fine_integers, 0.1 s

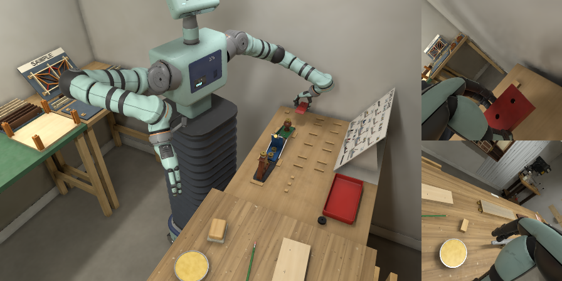R 397 -464 420, 0 0 -100, 87 -50 0, 81, tips 13 -10 103, 18 89 104, 3 90 105. L 247 544 101, 1 2 -100, 98 21 1, 43, tips 13 -11 105, 20 -67 105, 6 -67 105. Base. Camera 936 -827 1081, -56 54 -63, 72 70 -5
39696,-46438,42048,-27172,-15751,-61,8060,1263,-1035,10330,1783,8898,10428,340,8962,10528,24654,54364,10101,-19697,-24391,-280,4282,1298,-1134,10452,1993,-6667,10524,588,-6686,10486,0,0,0

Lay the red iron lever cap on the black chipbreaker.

39710,-46480,42026,-27166,-15749,-84,8060,1258,-1031,10331,1785,8896,10429,337,8961,10529,25208,51001,11646,-19489,-24569,-132,2808,1401,-2878,10148,1914,-5745,10416,552,-5861,10292,-13,-14,0
